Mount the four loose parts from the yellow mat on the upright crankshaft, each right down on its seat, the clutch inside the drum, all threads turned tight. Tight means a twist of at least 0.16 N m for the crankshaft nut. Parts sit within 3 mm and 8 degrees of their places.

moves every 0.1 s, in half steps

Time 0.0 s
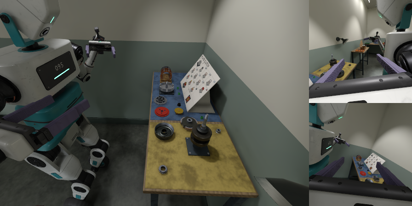C538 R438563331534507594594486468128e374621278 L425572446532507406406487467128e363629498

hold
B500500503
B500500512
B500500525
B500500537
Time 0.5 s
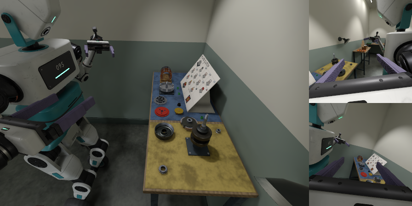C538 R441563335529507596595486473128e378621278 L423572449537507407408487463128e359629498

R501500503 L499500502 B500500548
B500500557
B500500564
B500500570
B500500574
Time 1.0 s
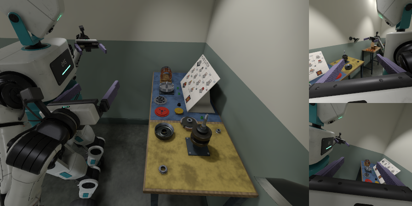C538 R453564356505507600599486496128e404621285 L408572462558507419420487442128e336629495

B500500576
B500500575
R500500500500500500500 B500500572
B500500568
B500500562
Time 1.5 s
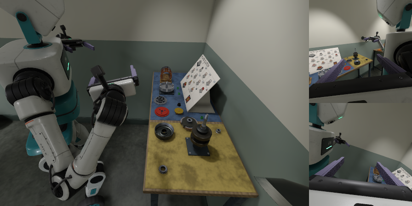C538 R460564382477507597596486523128e433621301 L388572472578507438439487422128e309629484

B500500554
B500500544
B500500533
R501500498 B500500521
hold
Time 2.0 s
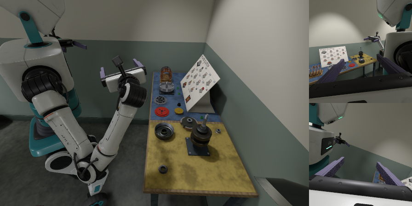C538 R461563395465507593592486536128e447621313 L378572475585507448450487415128e296629475

R501500498 L503500499 B501500497
B503500489
B506500481
B508500472
R501500498 B510500464
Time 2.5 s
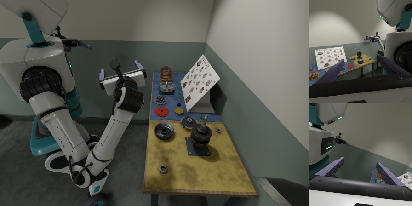C538 R463563390472507596595486529128e444621310 L386572475581507442444487418128e303629479

B513499457
B515499451
B517499444
B518499438
B519499433
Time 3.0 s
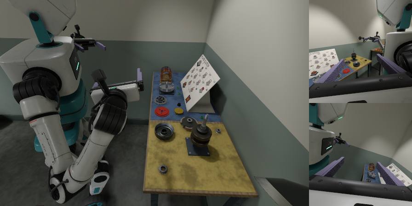C538 R468563372492507599599486509128e433621299 L410572473568507427428487432128e328629493

B521499429
L501500498 B522499425
B523498422
R499500497 B523498419
R499500497500502500500 B524498418
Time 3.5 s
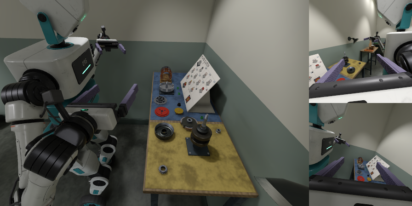C538 R467563347522507597597486479128e413621288 L442572460543507410411487457128e369629504

L500500500500500500500 B524498418
B523498419
B523498421
B522498423
B522499426
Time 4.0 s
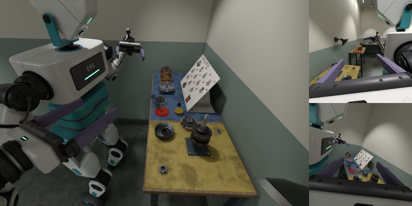C538 R460563323551507586586486450128e389621283 L469572438513507401402487486128e413629502

B520499430
R499500502500498500500 B519499435
B518499440
R500500500 B516499446
B514499452
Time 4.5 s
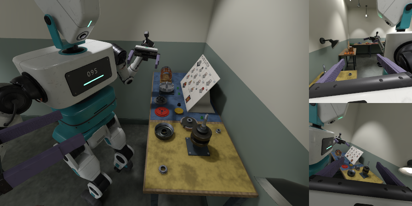C538 R449563307569507572572486432128e371621284 L485572416490507401401487509128e447629491

R500500500 L499500502 B511500460
B509500467
R501500503 B507500475
B505500483
R502500501 L499500502 B503500492
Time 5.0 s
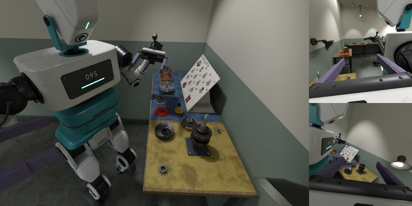C538 R443564300576507565565486425128e362621286 L490572406480507402403487519128e461629483

hold
hold
hold
hold
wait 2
L501502498499500502500
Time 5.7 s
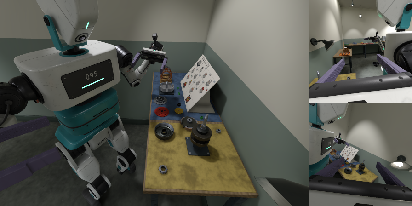C538 R444563301576507565565486425128e362621286 L490572406481507402403487518128e462629483

L504504495500500504500e504504495
L507506494501502507500e509504493
L508508490503502510500e512506492
L512510487501502513500e512508487
L513512484502502516500e513510484
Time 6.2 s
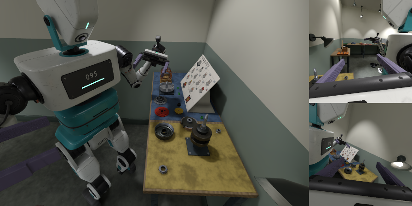C538 R444563301576507565565486425128e362621286 L492574404478506403405477520128e464630480

L513516479504502517500e516510481
L514518476505504519500e520512478
L514520471506506522500e523512475
L514524465507506525500e526512474
L514526460511506526500e527514472
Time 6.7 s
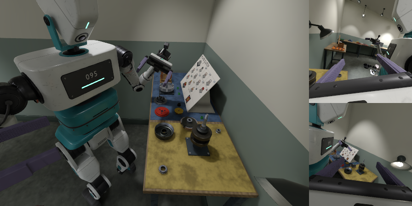C538 R444564301576507565565486425128e362621286 L496579396472506404411460523128e469633474

L512526455513506527500e531512467
L508528449515508528500e530512465
L504530443517508528500e533512462
L501532440519508527500e534510460
L496534436522510526500e536506459
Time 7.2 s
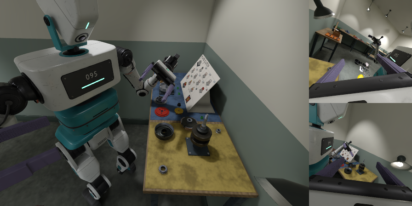C538 R444563301576507565565486425128e362621286 L497588380461513409429432521128e478637463

L489538431524510525500e538504455
L484540427529510525500e539502453
L479540424532508522500e541498452
L474542427534508518500e540494449
L468546429537506515500e540492449
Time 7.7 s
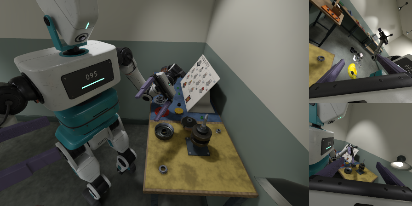C538 R444563301576507565565486425128e362621286 L491599360448529419447416504128e489637450

L466548430539504511500e540488449
L464550434541504506500e541484448
L462554439542502502500e540480449
L462558444542498498500e539478451
L467562450542494493500e537476452
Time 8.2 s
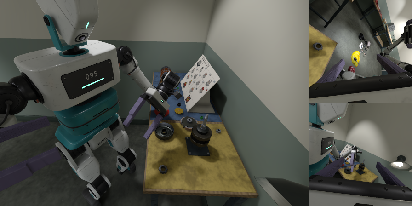C538 R444564301576507565565486425128e362621286 L481614343446556437449419471128e500632435

L472562458541492489500e535474452
L478564465540488486500e534470453
L484566470538486481500e533468457
L493564475533484477500e530466458
L502562484530482473500e528464462
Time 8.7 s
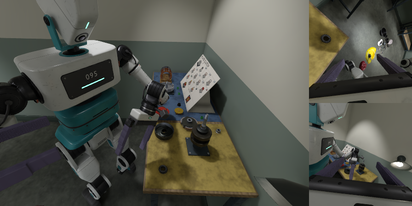C538 R444564301576507565565486425128e362621286 L476632334466583457443445439128e509623422

L512560487527480470500e528464464
L521556491522480468500e525462465
L528550494518480466500e522462468
L536544497516478466500e519462469
L542538498512478466500e518462473
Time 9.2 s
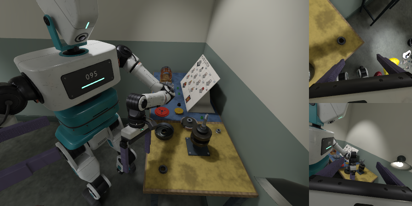C538 R444563301576507565565486425128e362621286 L484646332502596471445477420128e515613413

L546532499507480466500e518464477
L549524501505482467500e515466478
L551518501503484467500e513466479
L549514501500486468500e511468483
L549508501497486471500e510470485
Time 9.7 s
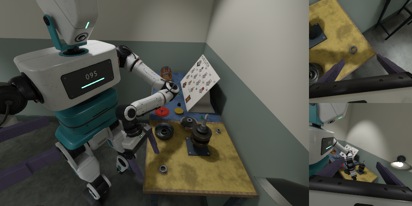C538 R444563301576507565565486425128e362621286 L497652332536590476454494411128e519604407

L547504502495488474500e510472487
L543500500496490477500e507476488
L537498500496492479500e505478489
L532498500497494481500e504480491
L528496501497494486500e503484493
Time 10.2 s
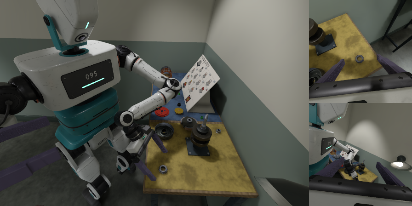C538 R444563301576507565565486425128e362621286 L508652332556580476461499408128e521597404

L521496502498496488500e502488494
L514498502497498490500e502492496
L509500499
hold
L502498501
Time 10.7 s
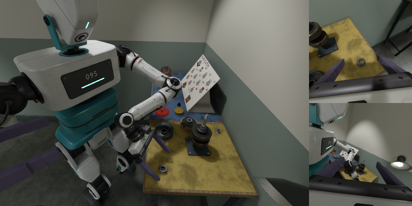C538 R444564301576507565565486425128e362621286 L511652332560576476463500407128e522595403

hold
hold
L500504500500500500460e500494496
L501508498500500500460e502490494
L503514499500500500460e500490494
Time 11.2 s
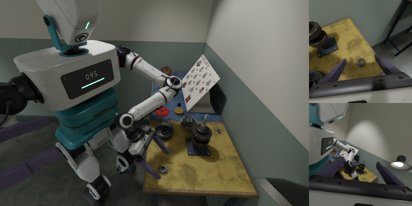C538 R444564301576507565565486425128e362621286 L511653332560576476463500407102e522594403

L502518501500500500463e500490494
L504520500e499492493
L505522498e500494496
L508526497e499488491
L508528497500500500500e500484489
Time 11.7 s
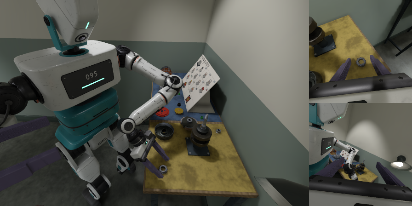C538 R444564301576507565565486425128e362621286 L513659332560576476463500407076e522591401

L505522498e500484489
L503514499e499488491
hold
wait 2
L500500500500500500460
L500500500500500500460
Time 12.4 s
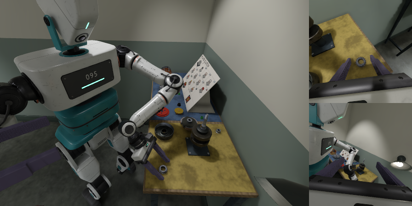C538 R444563301576507565565486425128e362621286 L513662331560576476463500407076e522589399

L500500500500500500460
hold
L500500500500500500460
L500500500500500500490
L500494500500500500490
L500484500500500500490
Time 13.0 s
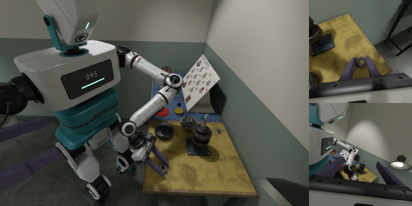C538 R444563301576507565565486425128e362621286 L513661331560576476463500407042e522589399

L504468502
L509452506500504500500
L518434514500510500500
L528422520500514500500
L536416523500518500500
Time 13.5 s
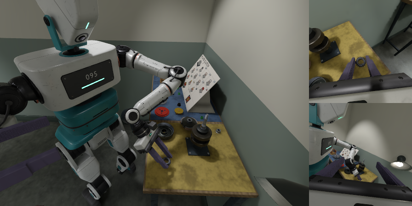C538 R444563300576507565565486425128e362621286 L517646334559576472457500410042e528580407

L539414527501520498500e531432577
L542414530501522498500
L543414528500522500500
L543414528502522501500
L542414530500522500500
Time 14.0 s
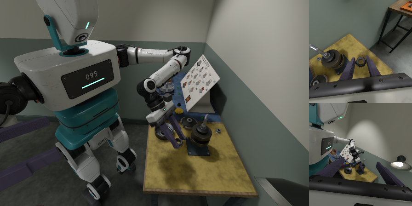C538 R444563301576507565565486425128e362621286 L528623342552576461439500421042e534564431

L542414530500522500500
L544416531500522500500e485466591
L549424533501522498500e480474587
L554438537501524498500e476492590
L560460544500524500500e473508588
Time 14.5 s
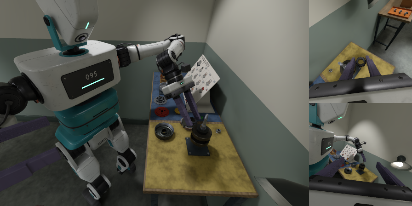C538 R444563300576507565565486425128e362621286 L541602351542576450423500436042e530557457

L568480549500524500500e470516579
L569496548501522498500e472516564
L559506541501518498500
L542510530501512498500
L525510519501506498500
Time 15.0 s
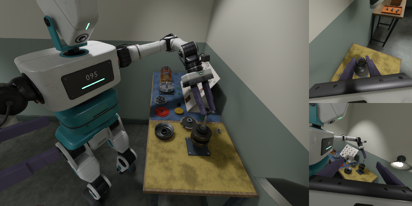C538 R444563301576507565565486425128e362621286 L557600362532576443413500451042e523561473

L512508507
hold
hold
L498500499500502500500
hold
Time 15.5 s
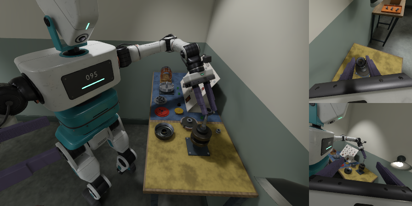C538 R444563301576507565565486425128e362621286 L559601363532576443412501452042e523562474

hold
L500506500499500502500
L500514500
L500528500
L500542500
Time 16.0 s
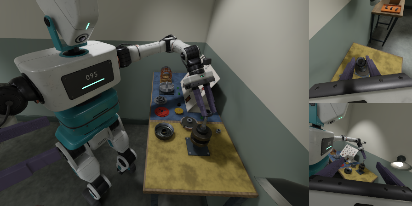C538 R444563301576507565565486425128e362621286 L559605363531576443412500452042e523563474

L500550500
L500552500
L500546500
L499540502
L499528502
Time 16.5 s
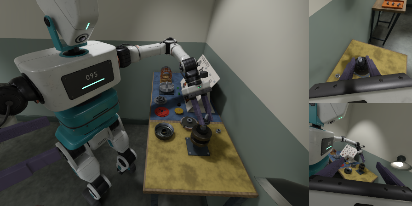C538 R444563300576507565565486425128e362621286 L559618363531576443412500452042e522566475

L500518500
L500514500
L500514500
L500514500
L500514500
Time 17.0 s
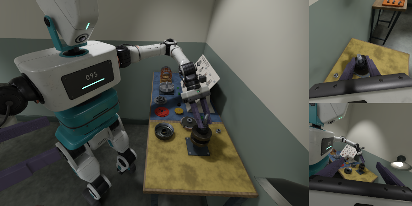C538 R444563301576507565565486425128e362621286 L559622363531576443412500452042e523567475

L500512500
L500508500
hold
hold
L500504500501500503528
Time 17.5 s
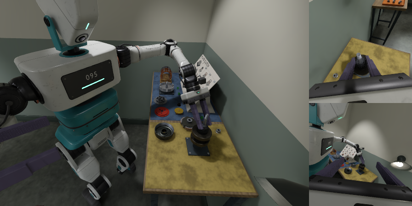C538 R444563301576507565565486425128e362621286 L559623363531576443412500452042e523568475

hold
L499504502500500500500
hold
L499498502500500500540
L496490505500500500540
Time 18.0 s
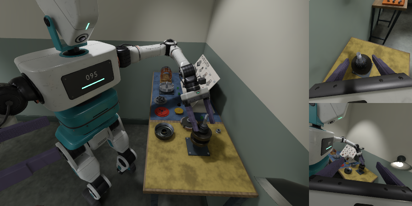C538 R444563301576507565565486425128e362621286 L559624363531576443412500452102e523568475

L492480514500500500537
L483468526500502500500
L475464535500504500500
L464478541500510500500
L452500543500516500500
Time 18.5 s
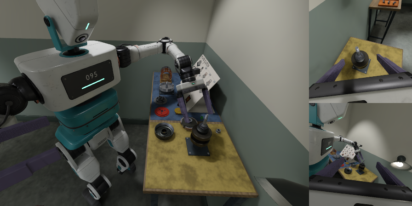C538 R444563300576507565565486425128e362621286 L552617372528576441410500457128e517567483

L438530540498524499500
L430556539498532499500
L427568537497536501500
L425572536497536501500
L422572537498536499500
